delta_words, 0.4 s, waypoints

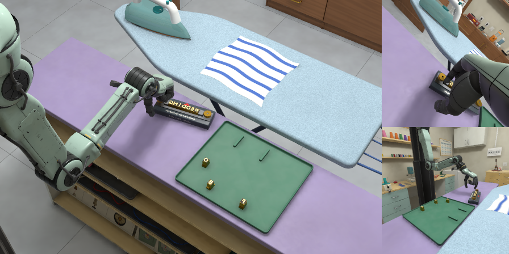R -125 1335 1231, 0 100 0, 40 0 91, 34, tips 19 19 149, 20 92 150, 8 52 90, -13 48 80. Camera 1408, -1 76 65, 100 1 0

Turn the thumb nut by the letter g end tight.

R left 5 down 19 away 3 tipnear 1 ccw 2 close 1t500500500i500500500m500500500r500501500
